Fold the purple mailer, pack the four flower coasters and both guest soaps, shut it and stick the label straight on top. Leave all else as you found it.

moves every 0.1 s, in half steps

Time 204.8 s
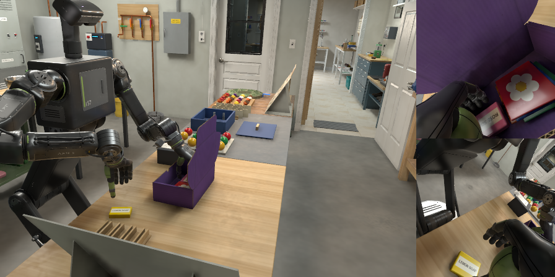C520 R428630479501600500493500600068t515505625i521588625m504588625r487589622l473589609e365573426 L485650537500600499405500532062t515493625i521415626m504415626r487414622l472407608e431626612

hold
hold
L499454502r500501500l500501500
L501412503
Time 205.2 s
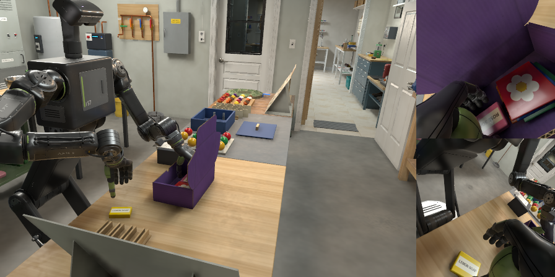C520 R428630479501600500493500600068t515505625i521588625m504588625r487589622l473589609e365573426 L485646537500600499405500532060t515491625i521415626m504415626r487414622l473413609e432625612

L500396507
L501402514e551466496
L503412534497502501500e554460523
L506424555496502502500e540468538
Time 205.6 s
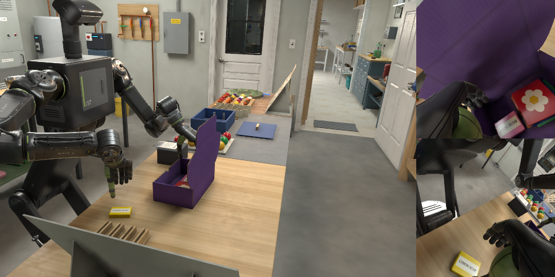C520 R428630479501600500493500600068t515505625i521588625m504588625r487589622l473589609e365573426 L485625540500600498406501533060t515491625i521415626m504415626r487415622l473413609e442619611

L507434574496504502500
L508440584496504502500
L508442587496504502500
L510444588496506502500e511470570
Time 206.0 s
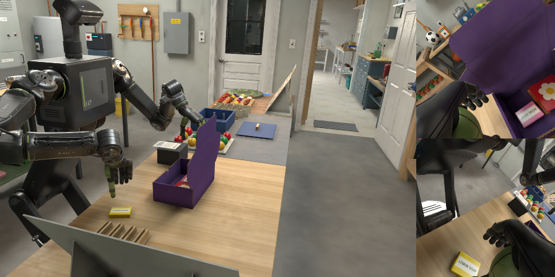C520 R428630479501600500493500600068t515505625i521588625m504588625r487589622l473589609e365573426 L487612557499600495407501535060t515491625i521415626m504415626r487415622l473413609e445614623

L510444588496506502500e518448595
L510444588495504504500e516430608
L511446574493504503500e510428600
L513452557493506503500t500496500i500504500m500505500r500505500l500505500e505436578
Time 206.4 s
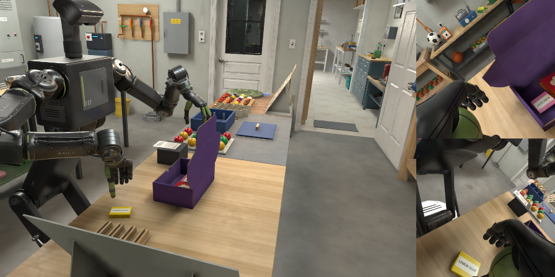C520 R428630479501600500493500600068t515505625i521588625m504588625r487589622l473589609e365573426 L490600575497600492408500539060t515491625i521415626m504415626r487415622l473413609e448601644

L518462525492506505500e509458536
L524472491491506504500t500490500i500509500m500510500r500510500l500509500
L531484453491508504500t500497500i500501500m500501500r500505500l500504500
L536492428491508504500t500492499i500504499m500502499r500505500l500505500
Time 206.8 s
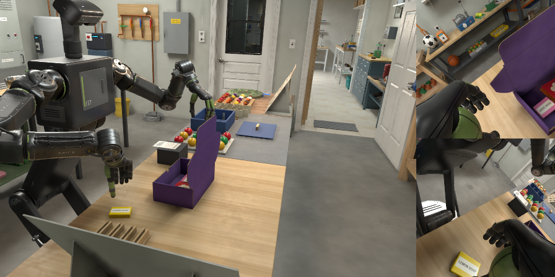C520 R428630479501600500493500600068t515505625i521588625m504588625r487589622l473589609e365573426 L495594573493599486410500544046t515484625i521422626m504423626r487424622l473422609e452596645

L545494422491502504500t500497500i500506500m500506500r500505500l500504500
L555492428492492502500t500496500i500505500m500505500r500505500
L567488443496482500500t500497500i500505500m500505500r500505500l500504500
L573486457498476499500t500496500i500505500m500504500l500504500
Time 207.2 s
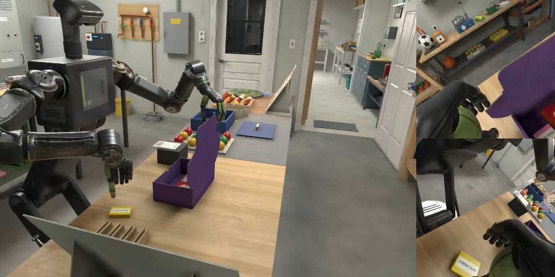C520 R428630479501600500493500600068t515505625i521588625m504588625r487589622l473589609e365573426 L507593557491598480408500540037t515480624i521427626m504427625r488429622l473426609e460594629

L548490478498482499500t500496500
L516494496499492497500t500495499i500503499m500502499
Lt500498500i500501500m500501500
hold
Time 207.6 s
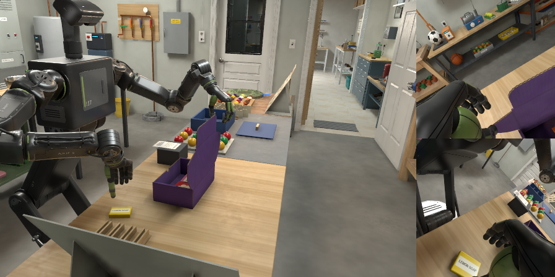C520 R428630479501600500493500600068t515505625i521588625m504588625r487589622l473589609e365573426 L514591554493598480406500533028t516475624i521431625m504431625r488431622l473429609e462592625

L498500503
hold
L499500502
L499500502
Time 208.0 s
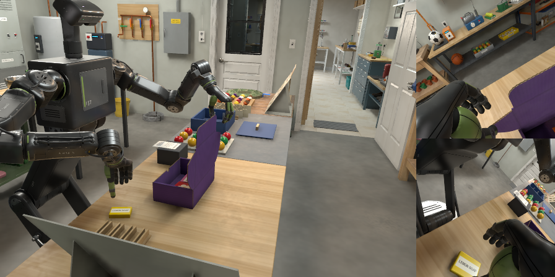C520 R428630479501600500493500600068t515505625i521588625m504588625r487589622l473589609e365573426 L514592554494598479405501533029t515475624i521431626m504431625r488431622l473429609e462592625

hold
hold
R498532499
R499566497
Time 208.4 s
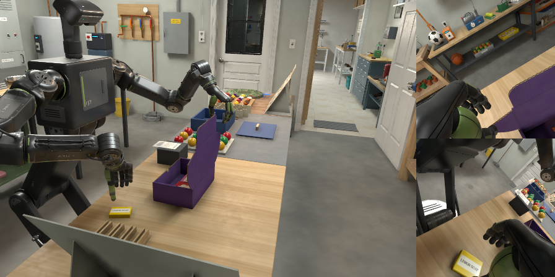C520 R428635479501600500493500600068t515505625i521588625m504588625r487589622l473589609e365574426 L514592554494598479405501533029t515475624i521431626m504431625r488431622l473429609e462592625

R499572497
R498562499500500500500
R498556499e510516506
R499548502
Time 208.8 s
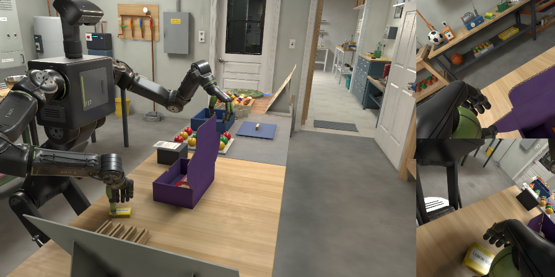C520 R428649478500600501493499600068t515505625i521588625m504588625r487589622l473589609e366579428 L514592554494598479405501533029t515475624i521431626m504431625r488431622l473429609e462592625

R499526502
hold
R499498502
Rt500504500i500495500m500495500r500495500l500497500
hold
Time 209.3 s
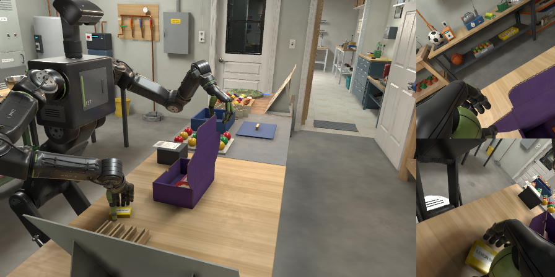C520 R428651478500600500493500600068t515505625i521588625m504588625r487589622l473589609e367580428 L514592554494598479405501533029t515475624i521431626m504431625r488431622l473429609e462592625

Rt500504500i500495500m500495500r500495500l499498500
Rt500504500i500495500m500495500r500495500l499501499
Rt500504500i500495500m500495500r500495500l499503498
Rt500504500i500495500m500495500r500495500l499503498
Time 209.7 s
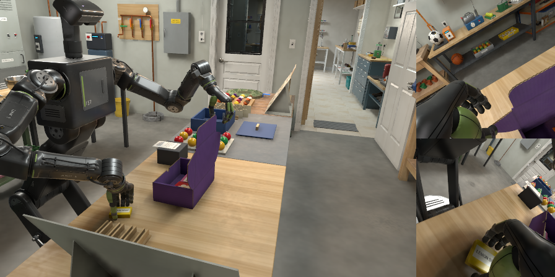C520 R428651478500600500493500600055t515511625i521581625m504580625r487581622l474582611e367580428 L514592554494598479405501533029t515475624i521431626m504431625r488431622l473429609e462592625

Rt500504500i500495500m500495500r500495500l499508498
Rt500504500i500495500m500495500r500495500
Rt500504500i500495500m500495500r500495500
Rt500505500i500495500m500495500r500495500
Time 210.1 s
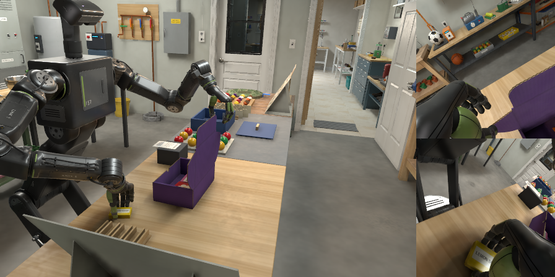C520 R428651478500600500493500600047t515514625i521576625m504576625r487576622l473589609e367580428 L514592554494598479405501533029t515475624i521431626m504431625r488431622l473429609e462592625

Rt500503500i500499500m500499500r500495500
Rt500510498i499497499m500499499r500499500
Rt501517498i499494499m500498499r500498499
Rt500519497i499492499m500496499r500497499
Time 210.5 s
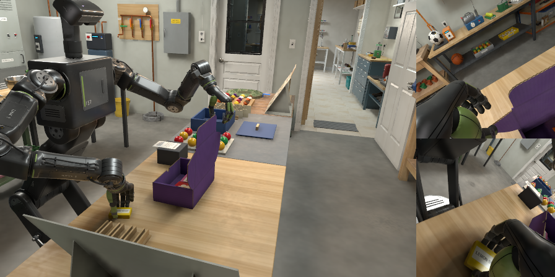C520 R428651478500600500493500600044t516516624i521575625m504575625r487574622l472590609e367580428 L514592554494598479405501533029t515475624i521431626m504431625r488431622l473429609e462592625

Rt500518497i500490498m500494499r500497499
Ri500489498
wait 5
R501498503
hold
Rt498518497
hold
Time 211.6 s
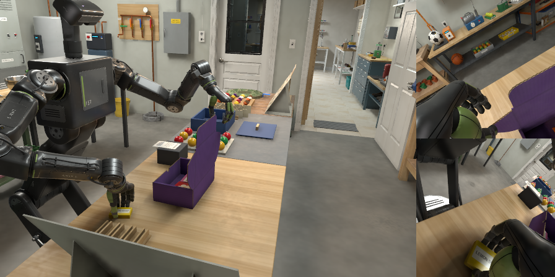C520 R428652478500600500493500600043t516516624i521574625m503574625r487574622l472590609e367580428 L514592554494598479405501533029t515475624i521431626m504431625r488431622l473429609e462592625

R498490503
R498452503
R499410502
R502396504
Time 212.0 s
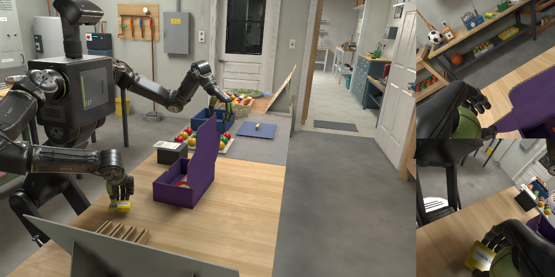C520 R428642479501600500493500600043t515516624i521574625m503574625r487574622l472590609e366577427 L514592554494598479405501533029t515475624i521431626m504431625r488431622l473429609e462592625

R508404510500502500500
R526424523500508500500
R543446538499512502500
R561472553501514503500
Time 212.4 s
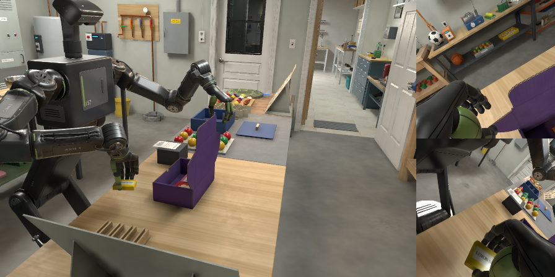C520 R432626482501600500497500600043t515516624i521574625m503574625r487574622l472590609e370575427 L514592554494598479405501533029t515475624i521431626m504431625r488431622l473429609e462592625

R576488564500518500500e581524521
R581496570500520500500e587522527
R583498571501520498500
R581500570501520498500
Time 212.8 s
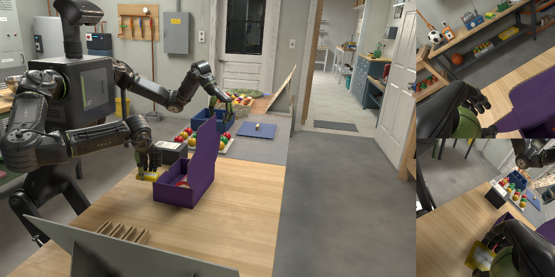C520 R451624497500600501512499599043t514516624i521574625m503574626r487574621l472590609e389580432 L514592554494598480405501533029t515475624i521431626m504431625r488431622l473429609e462592625

R581498570499520497500
R583500571498520499500
R582502569500520500500
R570518559501518498500
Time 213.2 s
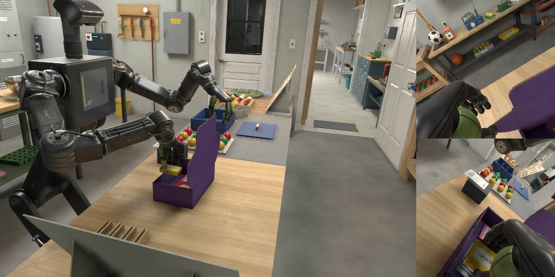C520 R470624512499600500527500596043t514516624i521574625m503574626r487574621l472590609e406583443 L514592554494598479405501533029t515475624i521431626m504431625r488431622l473429609e462592625

R552538545499514497500
R528562526499508497500
R511578509e502530520
R500576500t501518497m501494498r501498500
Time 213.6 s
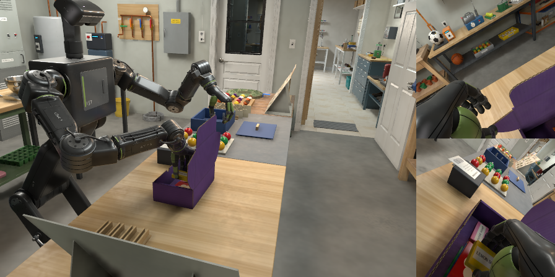C520 R478637519500600500533500594043t514516624i521574625m503574626r487574621l472590609e411589451 L514592555494598479405501533029t515475624i521431626m504431625r488431622l473429609e462592625

R498558499
R497532498
Rt501513498i500492499m500495499r500498500
Rt500505500i500497500m500498500r500499500
